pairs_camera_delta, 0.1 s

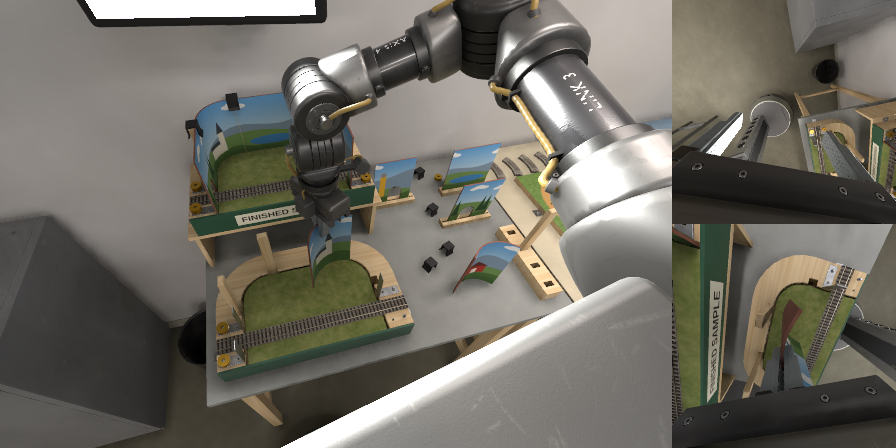R -29 9 651, 0 62 79, 67 58 -46, 4. L -478 145 228, 0 61 79, 21 -77 60, 110. Base. Head -23 52. Camera 766, 0 -62 -79

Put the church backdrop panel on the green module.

R: position x=-57 y=+18 z=-19 rotation rx=+0.0 ry=-4.0 rz=-5.1 grip=-4 | L: position x=+0 y=+0 z=+0 rotation rx=+0.1 ry=+0.0 rz=+0.0 | base forward=+0 left=+0 turn_left=+0.0 | head pan=+0.1 tilt=+0.0
